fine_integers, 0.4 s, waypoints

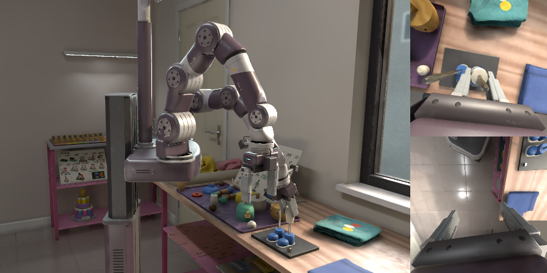R 303 -396 287, 0 0 -100, 81 58 0, 94. L 475 -122 136, 35 20 -92, 47 -88 -1, 35. Base. Camera 92 -1397 606, 5 99 -15, 100 -5 1
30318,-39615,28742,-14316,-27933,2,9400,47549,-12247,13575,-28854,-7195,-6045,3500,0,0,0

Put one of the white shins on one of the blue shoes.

30323,-39616,28731,-14172,-27971,20,9400,47552,-12207,8989,-28860,-7283,-6135,0,-1,-1,0
